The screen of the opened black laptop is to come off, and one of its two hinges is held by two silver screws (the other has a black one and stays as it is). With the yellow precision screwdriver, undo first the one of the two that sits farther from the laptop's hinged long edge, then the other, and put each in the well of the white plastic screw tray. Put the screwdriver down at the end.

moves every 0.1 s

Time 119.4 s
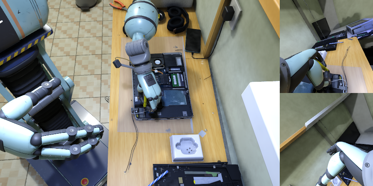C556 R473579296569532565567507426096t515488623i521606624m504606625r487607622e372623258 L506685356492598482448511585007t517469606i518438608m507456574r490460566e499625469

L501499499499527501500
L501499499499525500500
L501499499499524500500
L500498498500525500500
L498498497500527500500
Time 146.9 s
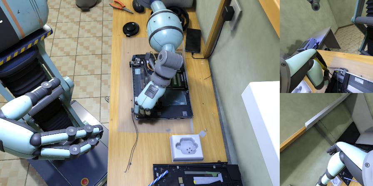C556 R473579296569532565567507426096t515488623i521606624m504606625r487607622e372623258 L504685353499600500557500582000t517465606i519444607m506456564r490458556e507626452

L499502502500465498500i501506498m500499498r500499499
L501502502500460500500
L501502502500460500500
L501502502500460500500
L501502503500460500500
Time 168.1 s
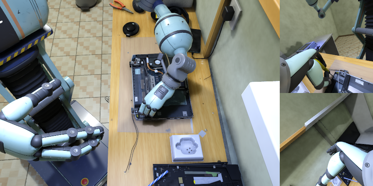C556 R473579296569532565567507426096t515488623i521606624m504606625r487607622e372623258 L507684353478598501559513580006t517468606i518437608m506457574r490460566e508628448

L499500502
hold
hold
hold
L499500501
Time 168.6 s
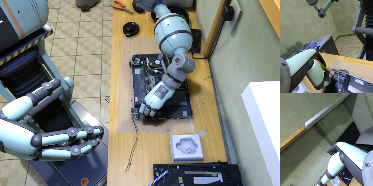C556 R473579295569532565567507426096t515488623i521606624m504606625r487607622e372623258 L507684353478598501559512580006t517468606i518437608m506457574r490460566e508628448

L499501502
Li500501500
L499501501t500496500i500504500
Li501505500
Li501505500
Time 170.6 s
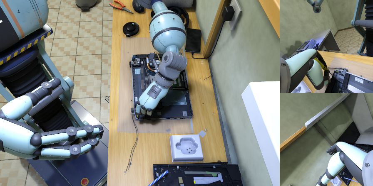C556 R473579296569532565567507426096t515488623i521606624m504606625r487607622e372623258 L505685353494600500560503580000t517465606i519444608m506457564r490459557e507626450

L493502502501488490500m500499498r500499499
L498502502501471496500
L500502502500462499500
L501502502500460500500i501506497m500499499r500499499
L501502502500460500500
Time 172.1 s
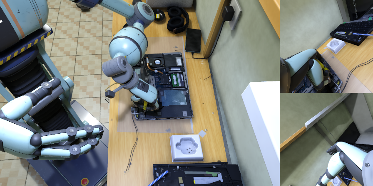C556 R473579296569532565567507426096t515488623i521606624m504606625r487607622e372623258 L506685354500600498401500516001t517465606i519444608m506455562r490457556e498648442

L496502508491491495500
L495502510488498493500
L495502510488499493500t501496498i501505497
L497501507493500496500t500499499i500502499
Lt500501500i500499500
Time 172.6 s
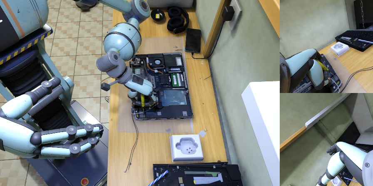C556 R473579296569532565567507426096t515488623i521606624m504606625r487607622e372623258 L504685357509598482401511512001t518465606i519444608m506455562r490457556e494649451

L499501500
Lt500501500i500499500
Lt500501500i500499500
Lt500503501i500497500
Lt500504501
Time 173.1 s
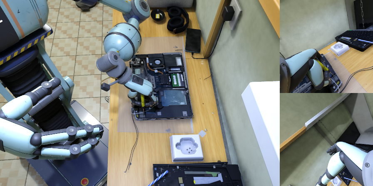C556 R473579296569532565567507426096t515488623i521606624m504606625r487607622e372623258 L504685357509598482401511511005t518468606i519441608m506455562r490457556e494649451

Lt500503500
L499499500t500500499
L499497501t500498499
L499497501
Lt500499500i500499500m500500501r500500501
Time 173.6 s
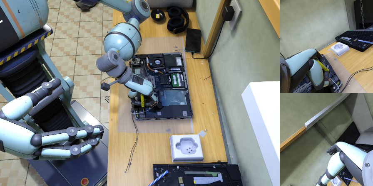C556 R473579296569532565567507426096t515488623i521606624m504606625r487607622e372623258 L504684357509598482401511511006t518468605i519440608m506455562r490457556e494649451

Li499498500m500501505r500501505
Lt500500501m500502507r500503506
L499499501m500501508r500503507
L499499501499499499500m500500506r500501505
L499499501499501499500m500500505r500500504
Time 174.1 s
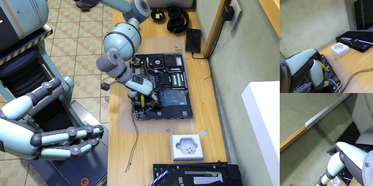C556 R473579296569532565567507426096t515488623i521606624m504606625r487607622e372623258 L505684357510598481401512511006t518468606i518438608m506456572r490460564e494649451

L500500501500515499500m500500502
L503500501500532500500m500500502
L504500502500541501500e508461536
L504499501500543500500
L504499500499540500500
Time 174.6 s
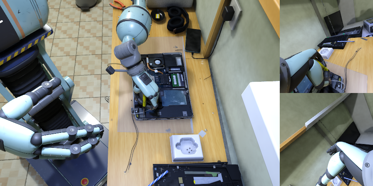C556 R473579296569532565567507426096t515488623i521606624m504606625r487607622e372623258 L506685357497598480428512568006t518468606i518438608m506457574r490460566e497632466

L503498499499534501500
L502498499499531501500
L502498499499529500500
L502498499499526500500
L501499499499524500500
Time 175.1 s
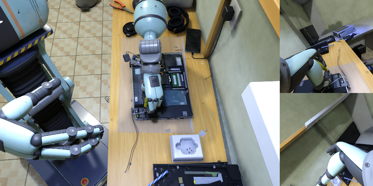C556 R473579296569532565567507426096t515488623i521606624m504606625r487607622e372623258 L507684356486598484474512596006t518468606i518438608m506457574r490460566e501620469

L501499498500523500500
L500499497500524500500
L498498497500526500500
L498498497500527500500
L498498497499530500500e508524466
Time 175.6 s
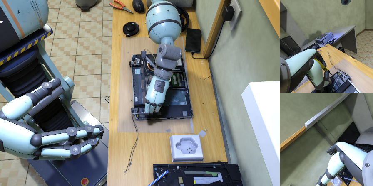C556 R473579296569532565567507426096t515488623i521606624m504606625r487607622e372623258 L508684354480598492521512597006t518468606i518438608m506457574r490460566e505621461

L498498497499537500500
L497499497500538500500
L498498497500523500500
hold
hold
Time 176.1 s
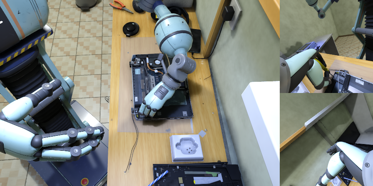C556 R473579295569532565567507426096t515488623i521606624m504606625r487607622e372623258 L507684353478598501559513580006t518468606i518438608m506457574r490460566e508628448

hold
hold
hold
hold
L499501501
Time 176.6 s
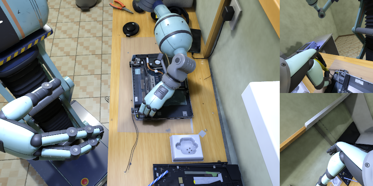C556 R473579296569532565567507426096t515488623i521606624m504606625r487607622e372623258 L507684353478598501559512580006t518468606i518438608m506457574r490460566e508628448

hold
L499501501
L499501501t500497500i501504500
Lt500495500i501505500
L499500501i501505500
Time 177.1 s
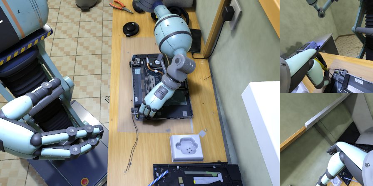C556 R473579296569532565567507426096t515488623i521606624m504606625r487607622e372623258 L507685353478598501559512580002t518466607i519441608m506457574r490460566e507629448

Lt500502500i500505500
Li500505500
Lt500501499i500501499
Lt500496498i500502498m500500499r500500499
L499501501t501493497i501503497m500500497r500500497
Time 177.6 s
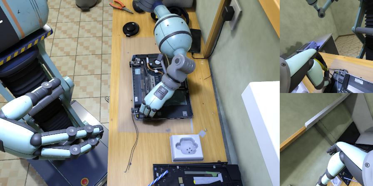C556 R473579296569532565567507426096t515488623i521606624m504606625r487607622e372623258 L507685353478598501559512580002t517467606i519444608m506457574r490460566e507629448

L499501501t501493497i501504497
L499501501i501506498m500500497r500500497
Lm500500497r500500497
L498501501i501506497m500500497
L496501501500500497500m500500497r500500497
L493501501500500492500
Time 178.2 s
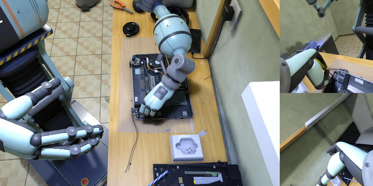C556 R473579296569532565567507426096t515488623i521606624m504606625r487607622e372623258 L507685353480598501559511580000t518466606i519444608m506456568r490460560e507628448

L490501502500500487500m500500497r500499497
L489501502500500486500
L491501502500492488500
L496502502500476494500t500495498m500500497r500499499
L500502502500464499500
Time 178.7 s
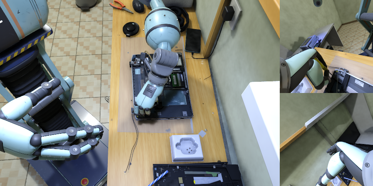C556 R473579296569532565567507426096t515488623i521606624m504606625r487607622e372623258 L504685353500600500546500589000t518466606i519444608m506456565r490459557e506625455

L501502502500460500500
L500502502500460500500m500499499r500499499
L500502502500460500500
L501502502500460500500
L501502502500460500500
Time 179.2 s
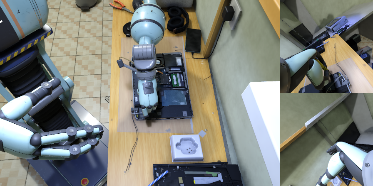C556 R473579296569532565567507426096t515488623i521606624m504606625r487607622e372623258 L505685353500600500474500597001t518466606i519444608m506455563r490457556e503626460

L501501503500459499500
L501501503500459499500
L500502503500459499500
L500502503500459499500
L500501503501460500500
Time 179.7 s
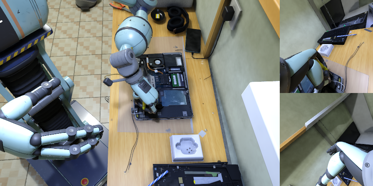C556 R473579296569532565567507426096t515488623i521606624m504606625r487607622e372623258 L506685354500600499415500552001t518466606i519444607m506455563r490457556e500641451

L500501503501460500500
L499501505497470498500
L496502508492486495500
L495502510489496493500
L495502511488499493500
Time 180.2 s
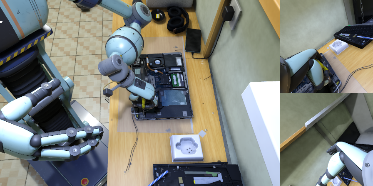C556 R473579295569531565567507426096t515488623i521606624m504606625r487607622e372623258 L505685355504600491401505512001t518466606i519444608m506455563r490457556e495650446

L497502508491500495500t500498499i501503499
Lt499500500i500501500
Lt500501500i500499500
hold
Lt500502500i500498500
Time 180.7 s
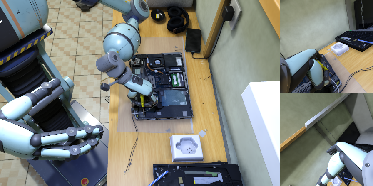C556 R473579296569532565567507426096t515488623i521606624m504606625r487607622e372623258 L504685357509598481401512511002t518466606i519444608m506455563r490457556e493649451

Lt500502500i500498500
L499500501t500504501i500497500
Lt500503500
Lt500501500
L499498501t500498500
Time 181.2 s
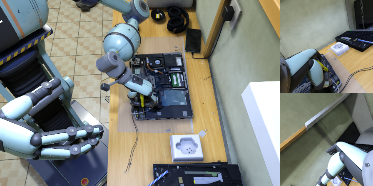C556 R473579296569532565567507426096t515488623i521606624m504606625r487607622e372623258 L504685357509598481401512511008t518471606i519440608m506455563r490457556e493649451

L499497501
Lt500498500
Li499498500m500501504r500501503
Lm500501506r500501505
Lm500500506r500501505
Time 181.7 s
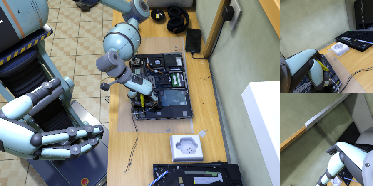C556 R473579296569532565567507426096t515488623i521606624m504606625r487607622e372623258 L504685357509598481401512511005t518468606i518439608m506456566r490458558e493649451

L499499501m500500506r500501506
L499498501500499499500m500500506r500501505
L501498501500510499500m500501504r500501504
L503499501500529500500m500500502
L504500501500540500500m500500501e509461537
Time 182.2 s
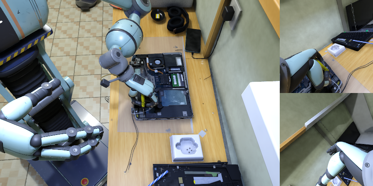C556 R473579295569531565567507426096t515488623i521606624m504606625r487607622e372623258 L505684357506598480406512531005t518468606i518438608m506457573r490460565e495643457

L504499501499543500500e507460531
L504499500499542501500
L503498499500537501500
L502499499500532500500
L502499499499529500500
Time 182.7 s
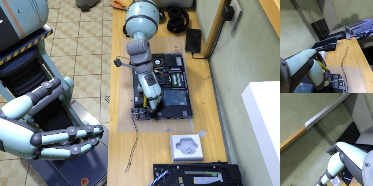C556 R473579296569532565567507426096t515488623i521606624m504606625r487607622e372623258 L506684356492598481445511583005t518468606i518438608m507457574r490460566e499623469

L502499499499526501500
L501498499499524500500
L500498499499524500500
L499499498500524500500
L498499497500526500500
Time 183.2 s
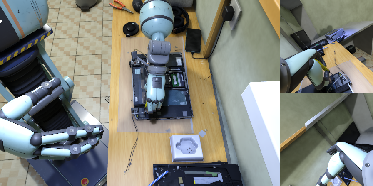C556 R473579296569532565567507426096t515488623i521606624m504606625r487607622e372623258 L508684355484598487494512599005t518468606i518438608m507457574r490460566e503619466

L498499497500527500500
L498498497500530500500e508525467
L498498497500537500500
L497499496499538501500
L498498497499524500500
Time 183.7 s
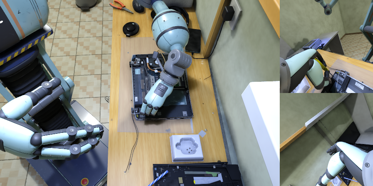C556 R473579296569532565567507426096t515488623i521606624m504606625r487607622e372623258 L507684353478598499553513584005t518468606i518438608m507457574r490460566e507628451

hold
hold
L499499502500500500500
hold
hold
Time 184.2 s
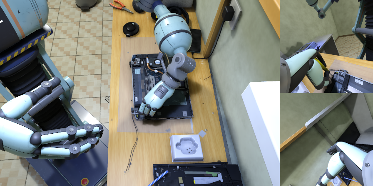C556 R473579296569532565567507426096t515488623i521606624m504606625r487607622e372623258 L507684353478598500559513580005t518468606i518438608m507457574r490460566e507629448

hold
L499500501
hold
L499501502
Lt499498500i500502500
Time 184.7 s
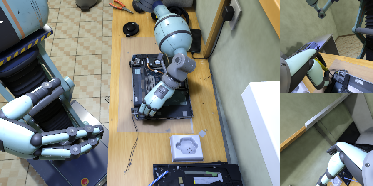C556 R473579296569532565567507426096t515488623i521606624m504606625r487607622e372623258 L507685353478598500559513580005t518468606i518438608m507457574r490460566e507629448

L499501501t500495500i501505500
hold
Lt500500501i501505500
Lt500503500i500505500
Lt500501499i500501499
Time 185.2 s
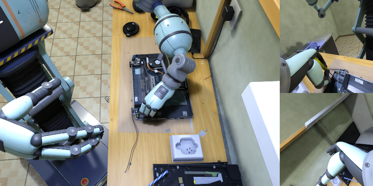C556 R473579296569532565567507426096t515488623i521606624m504606625r487607622e372623258 L507685353478598500559513580001t518467607i519443608m506457574r490460566e507629448

L498500501t500496498i500502498m500500498r500500498
L499501500t501492497i501503497m500500497r500500497
L499501501t501494497m500500497
L499501501t501494497i501505498m500500497r500500497
Lm500500497r500500497
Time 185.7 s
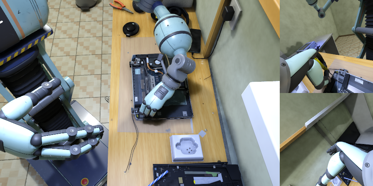C556 R473579296569532565567507426096t515488623i521606624m504606625r487607622e372623258 L507685353478598500559513580000t518465606i519444607m507457571r490460562e507629448

Lm500500497
L497501501500500498500m500500497r500500497
L494500501500500493500
L491500501501500488500m500500497r500499497
L489501502500500486500
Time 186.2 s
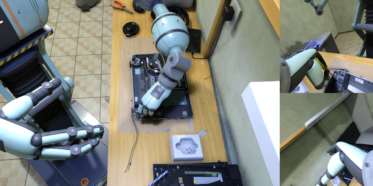C556 R473579296569532565567507426096t515488623i521606624m504606625r487607622e372623258 L506685353488599501560507580000t518465606i519444607m507456566r490459558e507628450

L490501502500496487500m500500497
L494502501501481492500m500499498r500499499
L499502501501467497500
L501502502500461500500
L500502502500460500500
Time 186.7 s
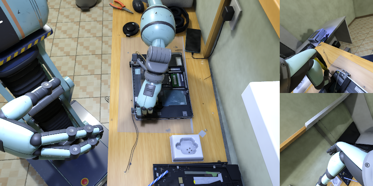C556 R473579296569532565567507426096t515488623i521606624m504606625r487607622e372623258 L505685353500600501523499597000t518465605i519444607m507456563r490458556e505624458

L501502502500460500500
L501502502500459500500
L501502503500459500500
L500502503500459499500
L500502503500459499500
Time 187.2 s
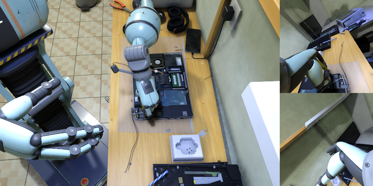C556 R473579296569532565567507426096t515488623i521606624m504606625r487607622e372623258 L505685353499600501457499590000t518465605i519444608m507456563r490458556e502631458

L500502503500460499500
L500502503500460499500
L501502504500459500500
L500501503501459500500
L498501504499466498500
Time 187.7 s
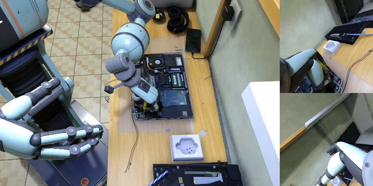C556 R473579296569532565567507426096t515488623i521606624m504606625r487607622e372623258 L506685354499600499406499535000t518465605i519444607m507456563r490458556e498647444

L497502506494482496500
L495502509490494494500
L495502510488498493500
L496502509489500494500t500497499i500503498r500499500
Lt500499500i500501500r500499500
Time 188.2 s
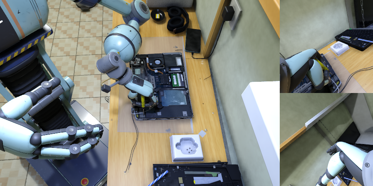C556 R473579296569532565567507426096t515488623i521606624m504606625r487607622e372623258 L504685357509598482401511511000t518465606i519444608m507456563r490458556e494650450

L499501502499500499500t500501500i500499500r500501500
Lr500501500
Lt500501500i500499500
Lt500502500i500498500
Lt500504500i500497500
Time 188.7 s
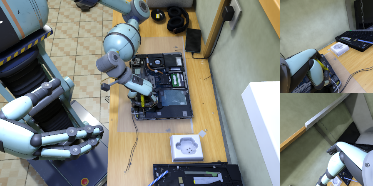C556 R473579296569532565567507426096t515488623i521606624m504606625r487607622e372623258 L504685357509598481401511511003t518467606i519442608m507456563r490458556e493650451

hold
L499499501t500502500i500497500m500500502r500500502
L499497501t500499500m500501506r500501505
L499497501i499498500m500502507r500501505
Lm500501507r500501506
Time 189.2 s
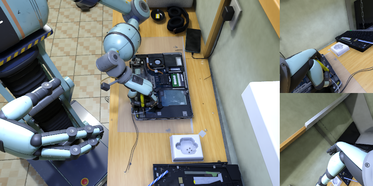C556 R473579296569532565567507426096t515488623i521606624m504606625r487607622e372623258 L504684357509598482401511511007t518470606i519439608m507456567r490459559e494649451

Lt499499501m500500505r500501505
hold
Lr500500502
L499499501m500499501
L499499501500499499500
L500499500500506499500
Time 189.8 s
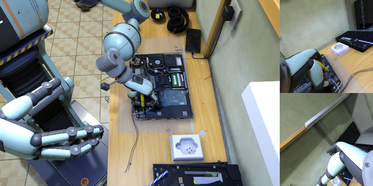C556 R473579296569532565567507426096t515488623i521606624m504606625r487607622e372623258 L504684357510598482401512510006t517468607i518438608m507456574r490460566e494650451

L502500500500523500500
L504500501500537501500e508465536
L504499501499543501500e507460535
L503499500499543500500
L503499500499538500500
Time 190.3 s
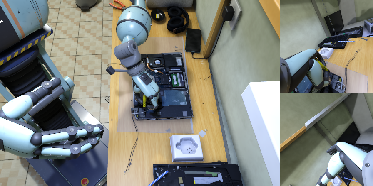C556 R473579296569532565567507426096t515488623i521606624m504606625r487607622e372623258 L506685357497598480427512568006t517468607i518438608m507456574r490460566e497631467

L503499499499533501500
L502498498499531501500
L501498498499528500500
L501498499499525500500
L500499499500524500500
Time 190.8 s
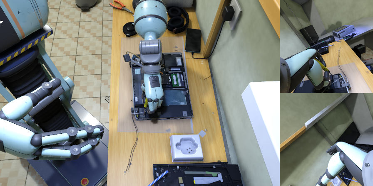C556 R473579296569532565567507426096t515488623i521606624m504606625r487607622e372623258 L507684355486598484475512596006t517468607i518438608m507456574r490460566e501620468

L500499498500525500500
L499499497500527500500
L498499497499528500500
L498498497499529501500
L498498497500536500500
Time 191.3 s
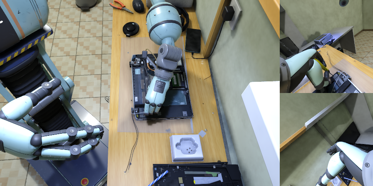C556 R473579296569532565567507426096t515488623i521606624m504606625r487607622e372623258 L508684354480598493524512596006t517468607i518438608m507456574r490460566e505623459

L497498496500540500500
L497498497499526500500
L499498499500509500500
L499499502
hold
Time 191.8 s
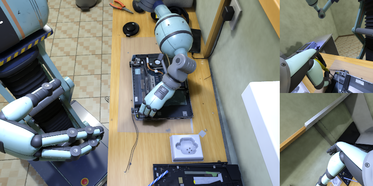C556 R473579295569532565567507426096t515488623i521606624m504606625r487607622e372623258 L507684352478598501559513580006t517468607i518438608m507456574r490460566e508628448

hold
hold
hold
L499501501
L499501501
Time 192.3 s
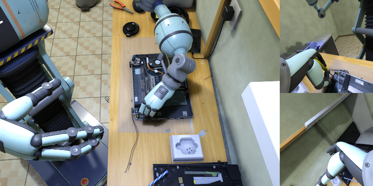C556 R473579295569532565567507426096t515488623i521606624m504606625r487607622e372623258 L507684353478598501559512580006t517468607i518438608m507456574r490460566e508628448

L499501501
L499501501t500498500i500502500
Lt500495500i500505500
hold
Lt501501500i501505500
